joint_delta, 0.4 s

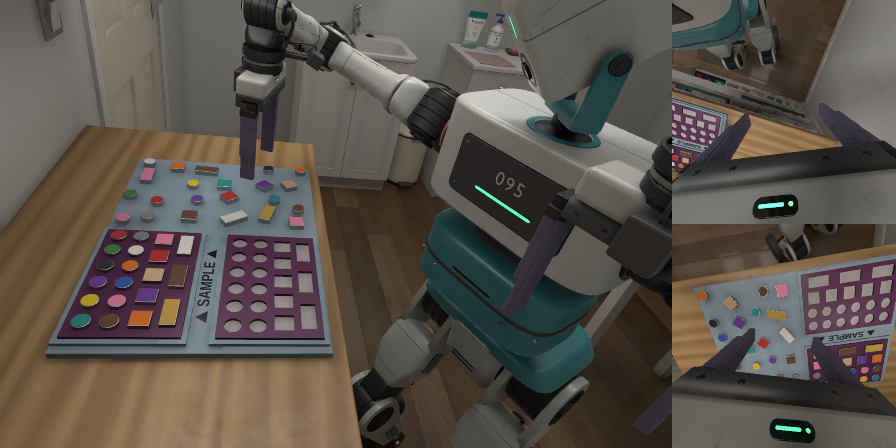R joints 124 79 -98 115 -73 110 -97, 347 -380 160, 0 -1 -100, 69 72 0, 105. L joints 146 51 -105 112 133 -104 62, 320 220 264, 0 0 -100, 0 100 0, 128. Torso joints 302. Base. Camera 690 287 562, -53 -62 -58, -82 55 15

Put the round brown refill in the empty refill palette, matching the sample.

R451646484669453456661443
